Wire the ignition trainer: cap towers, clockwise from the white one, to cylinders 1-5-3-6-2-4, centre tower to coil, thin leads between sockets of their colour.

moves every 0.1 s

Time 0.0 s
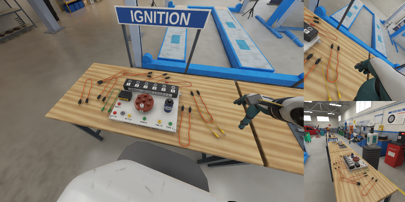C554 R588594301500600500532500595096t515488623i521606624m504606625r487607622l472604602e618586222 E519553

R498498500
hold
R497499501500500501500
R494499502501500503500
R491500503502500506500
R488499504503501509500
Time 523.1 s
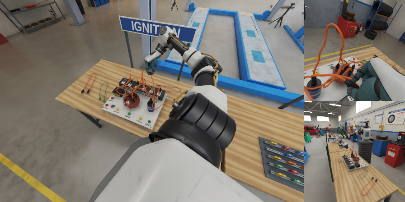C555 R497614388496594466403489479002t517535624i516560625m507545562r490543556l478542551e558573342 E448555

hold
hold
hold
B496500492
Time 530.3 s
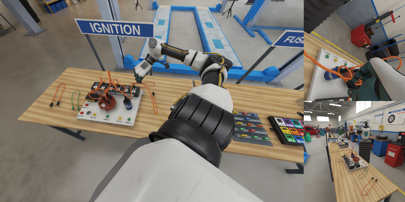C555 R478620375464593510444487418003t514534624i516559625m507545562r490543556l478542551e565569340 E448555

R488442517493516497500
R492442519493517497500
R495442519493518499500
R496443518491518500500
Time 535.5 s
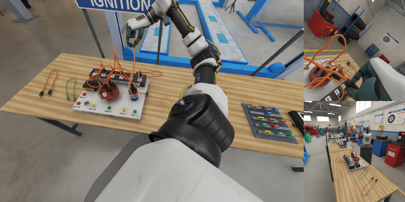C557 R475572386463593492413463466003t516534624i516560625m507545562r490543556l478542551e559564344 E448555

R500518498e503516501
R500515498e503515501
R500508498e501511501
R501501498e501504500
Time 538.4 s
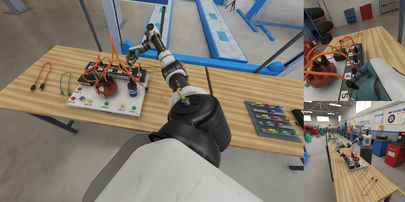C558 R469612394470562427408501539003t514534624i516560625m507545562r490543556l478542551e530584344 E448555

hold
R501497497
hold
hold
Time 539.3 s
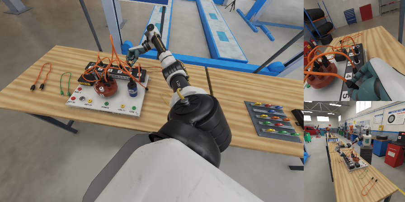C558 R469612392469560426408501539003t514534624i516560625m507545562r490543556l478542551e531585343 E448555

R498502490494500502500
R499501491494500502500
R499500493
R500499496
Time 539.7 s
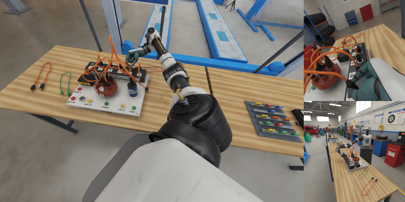C558 R468613390468554422408501539003t515534624i516559625m507545562r490543556l478542551e532586343 E448555

hold
hold
hold
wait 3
R499500498500500501500
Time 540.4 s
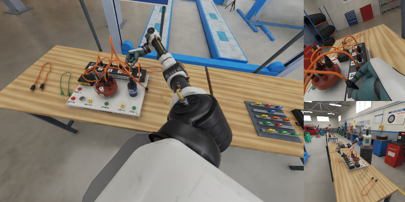C558 R468613390468554422408501539003t515534624i516559625m507545562r490543556l478542551e532586343 E448555

R498502498500500502500
R498503498500500502500
R500502498
R500502498
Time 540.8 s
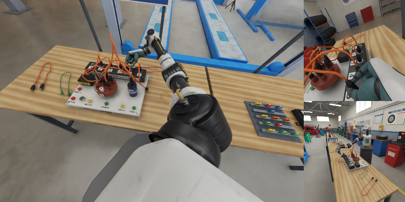C558 R468615390466553422408499539003t515534624i516559625m507545562r490543556l478542551e531586343 E448555

R501502498
R500501497
R500501497
hold
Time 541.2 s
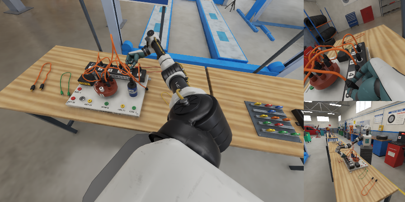C558 R468616390466553422408499539003t515534624i516560625m507545562r490543556l478542551e530587343 E448555

hold
hold
hold
hold
R501500500
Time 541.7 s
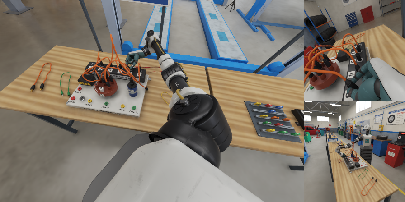C558 R467616390466553422408499539003t515534624i516560625m507545562r490543556l478542551e530587343 E448555

R501500501
R500500500
R498500497
R499500495
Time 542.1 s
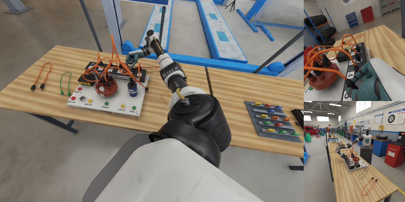C557 R467616391466553422408499539003t517534624i516559625m507545562r490543556l478542551e529586343 E448555

R500499493
R502498494
R504498495
R504498497
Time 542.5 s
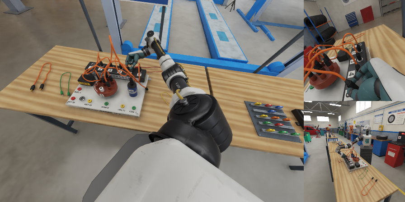C558 R468616389466553422408499539003t515534624i516560625m507545562r490543556l478542551e531587342 E448555

R503499499
R502499502
R500499502
R499499499
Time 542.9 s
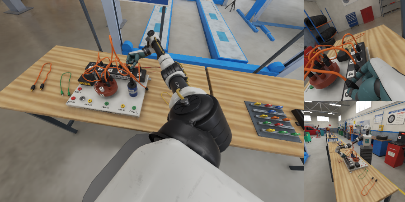C557 R468616391466553422408499539003t515534624i516560625m507545562r490543556l478542551e530586343 E448555

R499498496
R499498496
hold
hold
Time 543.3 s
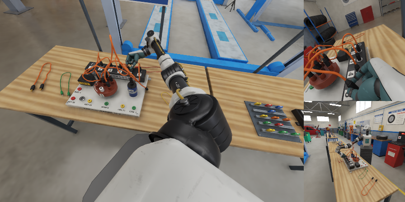C558 R468616390466553422408499539003t515534624i516560625m507545562r490543556l478542551e530587343 E448555

R500498497
hold
R501498499
R502498501
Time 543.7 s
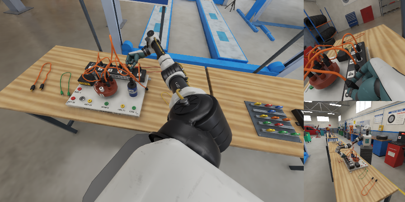C558 R468616390466553422408499539003t515534624i516560625m507545562r490543556l478542551e530586343 E448555

R503498501
R503498501
R504498502
R504498502
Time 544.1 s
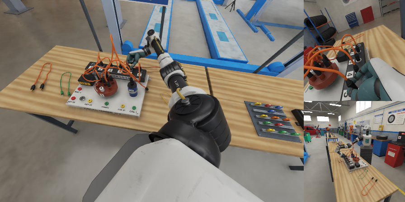C557 R469616392466553422408499539003t516534624i516560625m507545562r490543556l478542551e528585344 E448555

R504499502t504529487i505475489
R504500502
hold
Rt501528488i505474489
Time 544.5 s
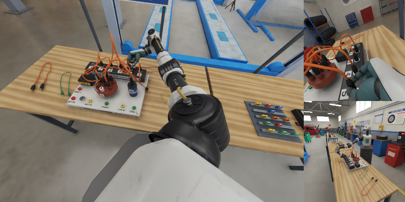C558 R469616393466553422408499539003t518535624i516560625m507545562r490543556l478542551e526582345 E448555

hold
hold
hold
hold
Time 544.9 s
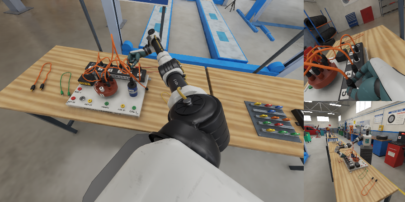C557 R469616393466553422408499539003t518536624i515561626m507545562r490543556l478542551e526583345 E448555

R501498498
Rt500527488i505472487
R502499498t501535482i507464481
R504501498t502537480i508463479
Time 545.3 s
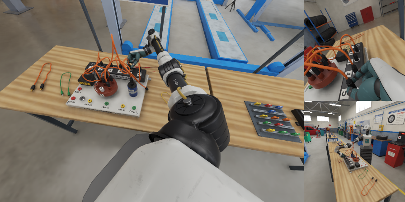C558 R469616393466553422408499539002t518536624i516561626m507545562r490543556l478542551e526583345 E448555

R504502498i507462479
R503504498i507462478
R503505498
R503505498
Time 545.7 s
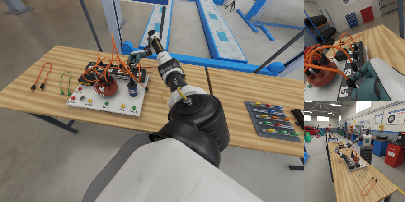C557 R470617393466553422408499539002t517536624i516561626m507545562r490543556l478542551e526582345 E448555

R504505498
R503506498
R503506498
hold
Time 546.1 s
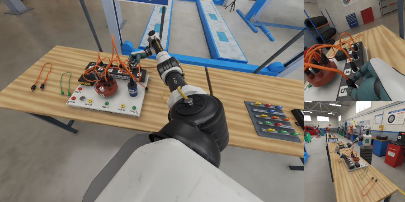C557 R470618394466553422408498539002t517536624i517561626m507545562r490543556l478542551e524581346 E448555

hold
R501501498t500526488i504471487
R500498498t500508497i501491497
R500497498t500499500i500501500
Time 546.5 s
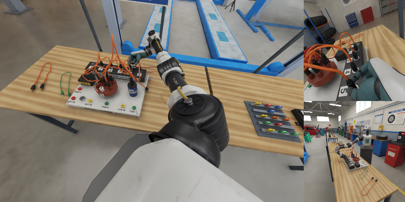C557 R470618393466553422408498539003t517535624i517561626m507545562r490543556l478542551e525581346 E448555

R500495497t501497500i500504500
R500493497t500495500i499505500m500500501
R499491497t499491500i499507499m500499505r500500503l500499501
R499490497t498493500i499504499m500499506r500498506l501498505
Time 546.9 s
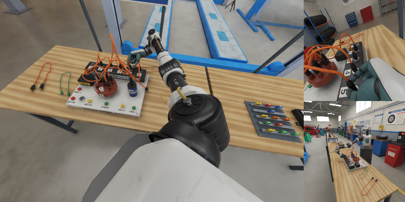C558 R470617393466553422408499539009t517532624i516565626m507545563r490543556l478542551e526582345 E448555

R499491496m500500506r500496505l500498504
R499491497i499499500m499500506r500498505l501498506
R499491497m499500505r500501503
Rm500500502r500501503l501500504
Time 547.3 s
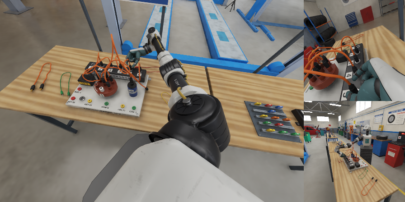C558 R469613393466553422408499539016t516526624i515568625m506544572r490541563l479539557e528583344 E448555

Rm500500502r500500502l500500502
hold
Rr500499501
Rt499503500i500495500m500500501r500499501
R501497497
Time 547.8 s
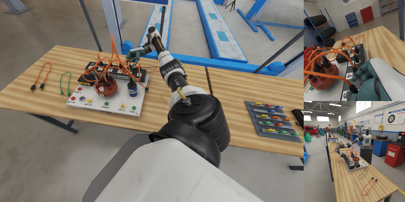C558 R469613393466553422408499539013t515527624i515566625m506544574r490540566l478539559e528583344 E448555

Ri500495500
Rt500503500i500495500
R501498497i500495500
Rt500503500i500495500
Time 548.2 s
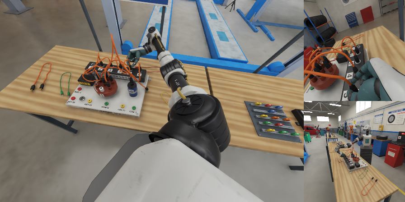C558 R470613393466553422408499539008t515530624i515561626m506544574r490540566l478539559e528583344 E448555

Rt500503500i501495500
Rt500503500i501494500
Rt500503501i500499500
Rt500503500
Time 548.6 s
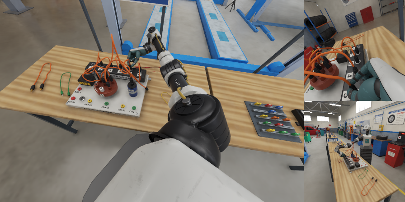C558 R470613393466553422408499539004t515532624i516557626m506544574r490540566l478539559e528583344 E448555

Rt500503499i501493498
Rt501513495i503481493m500500498r500501498l501500499
Rt502522491i505472488m500500497r500500497l501500497
Rt503527488i506470484m500500497
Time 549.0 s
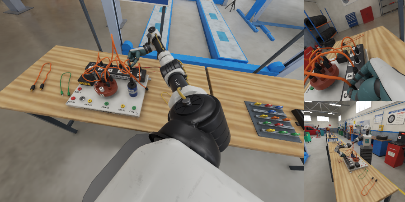C558 R470613393466553422408499539000t515534624i516555626m506544572r490540564l479539557e528583344 E448555

Rt503528487i506470484m500500497r500500497
Ri506470484m500500497r500500497l501500498
Rm500500497l501501498
Rm500500497r500500497l500501498
Rm500500497l500500498
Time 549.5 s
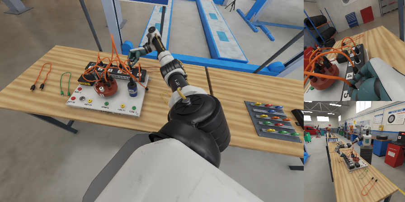C558 R470613393466553422408499539000t515535623i516555626m506544567r490540559l479540554e528583344 E448555

hold
Rm500500497r500501498l500501498
hold
Rt504529487i507468483m500501497r500501498
R500500498i507468482r499501498l500501499
R500501498t504530486i507467482
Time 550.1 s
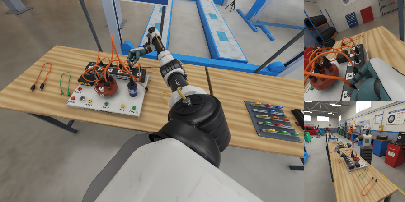C558 R470613393466553422408499539000t515535623i516554626m506545563r490541557l478541552e528583345 E448555

R500503498r499501499l500501499
R500505498
R501507498
R501509498
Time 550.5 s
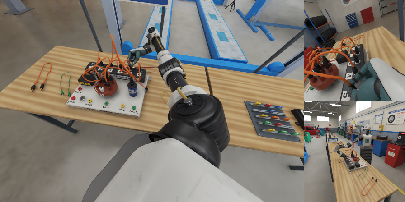C557 R469613394466553422408498539000t517535624i517554626m506545563r490542556l478542551e526582346 E448555

R501510497
R502512497
R502514497
R502515497
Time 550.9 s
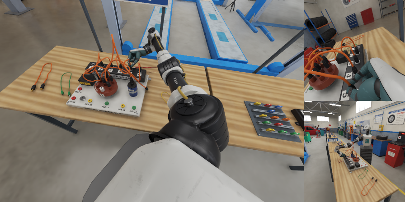C557 R470615394466553422408497539000t517535624i517554626m506545563r490542556l478542551e525581347 E448555

R502515497
hold
hold
R501504497t500519493i503479491r500501500
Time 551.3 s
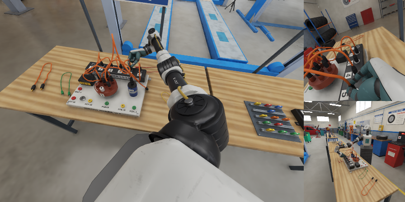C557 R470615394465553422408497539000t518535624i517554626m506545563r490542556l478542551e524580347 E448555

R500498498t500503499i500496499r500501500
R500497498t500498500i500502500r500499500
Rt501496500i500504500r500499500
Rt500493500i499510499m500500502r500499501l500499501
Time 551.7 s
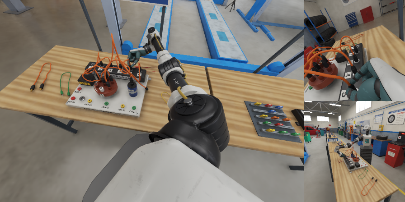C558 R470614394466553422408499539004t518532624i517557626m506545563r490541556l478542551e526581345 E448555

R500497497t499488500i499515499r500498503
Rt498494501i498513499m500499507r500499506l501498505
Ri499506500m500497506l501499503
Ri499500500m500499508r500500503l501498504
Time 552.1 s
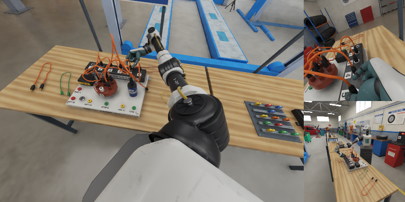C558 R470614394466553422408499539018t516524625i515571625m506543569r490540562l479540555e526581345 E448555

Rt499501500r500500502l500499504
R500498496r500500502
Ri500499500m500500502r500500502
Rr500500502l501500502
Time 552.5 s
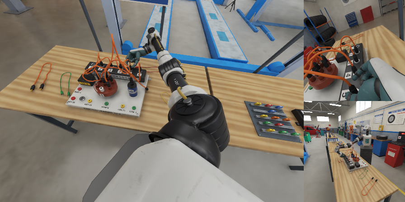C558 R469614393466553422408499539017t515524625i515569625m507543574r490540565l479539559e526582345 E448555

Rr500500502
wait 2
R501486499
R502475502501500501500
R503471502507498503500
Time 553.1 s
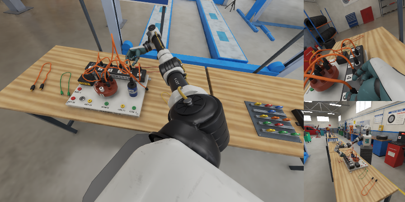C558 R470610394466553422408498539017t515524625i515569625m507543574r490540566l479539560e527580345 E448555

R504474502515496505500
R511476506522495506500
R521478511528494508500
R532489511531493506500
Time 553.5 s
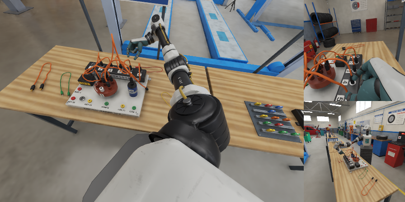C558 R474601399466571439406480529017t515524625i515569625m507543574r490540566l479539560e534578346 E448555

R542503510533492504500
R549513507533490501500
R552518506533489499500
R553521506531488497500
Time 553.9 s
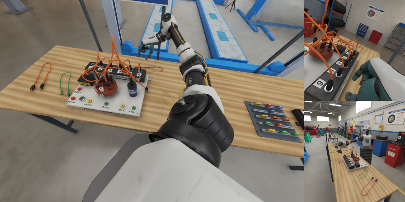C558 R494606405470592475405469502017t515524625i515569625m507543574r490540566l479539560e553575343 E448555

R551521506528487495500
R546519505524488495500
R538516503520489495500
R527511502514489495500
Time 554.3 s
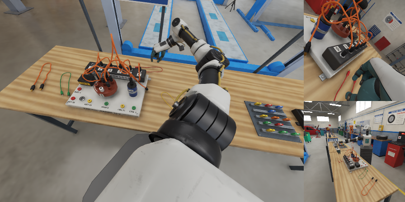C558 R513616409478597505405479476017t515524625i515569625m507543574r490540566l479539560e566565339 E448555

R516505500509489495500
R506501498504493496500
hold
hold
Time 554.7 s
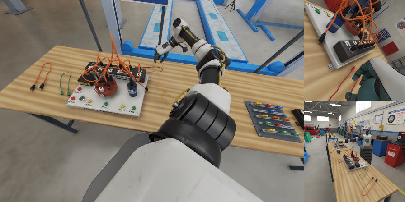C558 R518617410482598511407487465017t515524625i515569625m507543574r490540566l479539560e566566339 E448555

hold
B499501500
R500498498 B493505500
B481512500
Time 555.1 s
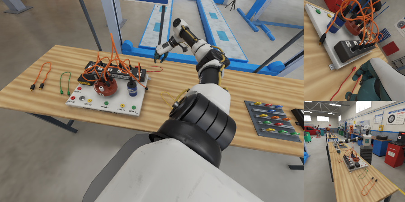C558 R518618409482598510407487465017t515524625i515569625m507543574r490540566l479539560e566566339 E448555

B468521500
B459528500
B453531499
R501497493 B453530499
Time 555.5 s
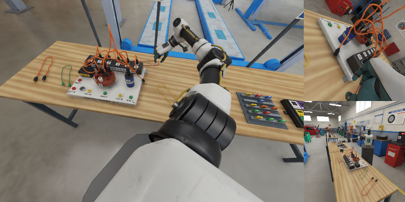C557 R518617410482598511407487465017t515524625i515569625m507543574r490540566l479539560e565565343 E448555

B458527500
B468521500
R498502503500500500500 B480514500
hold
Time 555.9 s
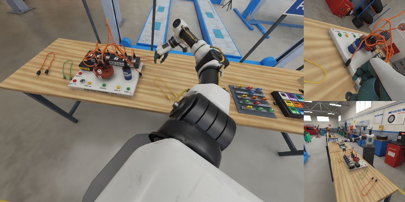C557 R518617411482598511407487465017t515524625i515569625m507543574r490540566l479539560e564567342 E448555

hold
hold
hold
hold
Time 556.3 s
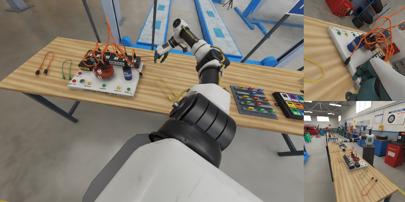C558 R518618410482598511407487465017t515524625i515569625m507543574r490540566l479539560e566566338 E448555

hold
hold
hold
hold
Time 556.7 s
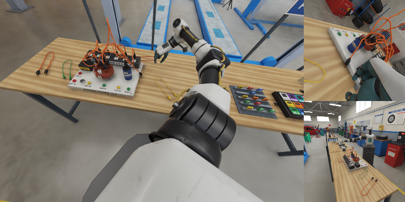C558 R518618410482598511407487465017t515524625i515569625m507543574r490540566l479539560e566566339 E448555

hold
R495498494504494499500
R490498489508487498500
R485500485511480497500
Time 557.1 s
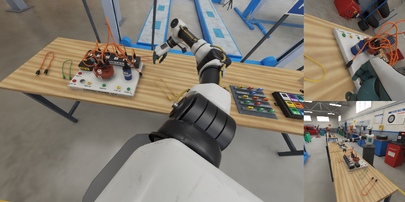C558 R515618408482597516412492453017t515524625i515569625m507543574r490540566l479539560e566565339 E448555

R482502482513475497500
R480503480515472497500
R480502480516471498500
R480500481515471499500
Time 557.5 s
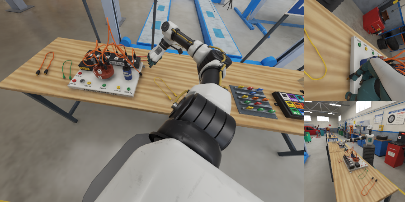C558 R507619401476593529439509421017t515524625i515569625m507543574r490540566l479539560e567566339 E448555

R480499482515471500500
R480498482515471501500
R482497482515471501500
R484496485515473502500
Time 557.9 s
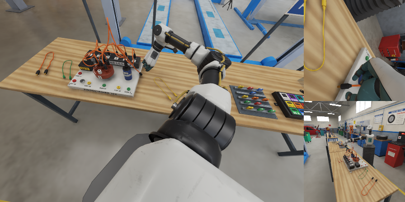C558 R498619395461585536476528407017t515524625i515569625m507543574r490540566l479539560e567567338 E448555

R485498488514475503500
R488507494510481505500
R490517500506486506500
R492520502502492505500
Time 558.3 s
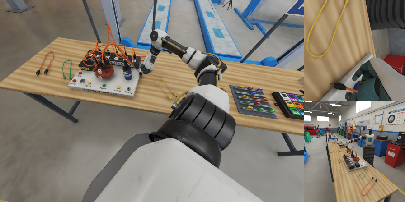C557 R492623393446577534498539408017t515524625i515569625m507543574r490540566l479539560e566572338 E448555

R494516502
R497508501
hold
hold
